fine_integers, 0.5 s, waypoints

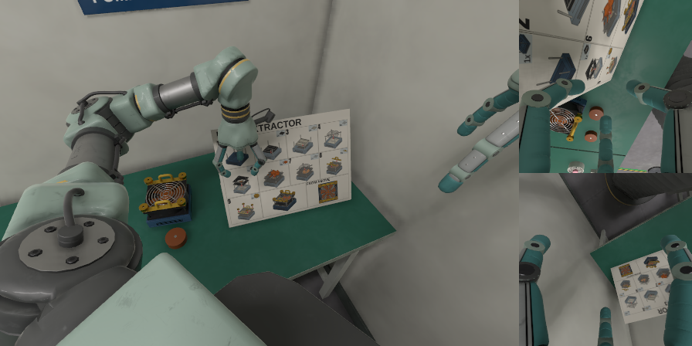R 448 -56 433, 0 0 -100, 0 100 0, 142, tips 0 -82 147, 71 41 147, -71 41 147. L 399 356 219, 0 0 -100, 21 -98 0, 60, tips 0 38 146, 33 -19 147, -33 -19 146. Base. Head 38 46. Camera 89 51 645, 54 43 -72, 62 -79 0
44842,-5591,43263,-53,-31389,-2,14210,0,-8183,14668,7071,4081,14674,-7069,4080,14674,39889,35592,21929,31208,3389,-18,6016,0,3813,14609,3298,-1907,14654,-3315,-1859,14648,0,0,0,6627,8043

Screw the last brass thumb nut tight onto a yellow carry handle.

done
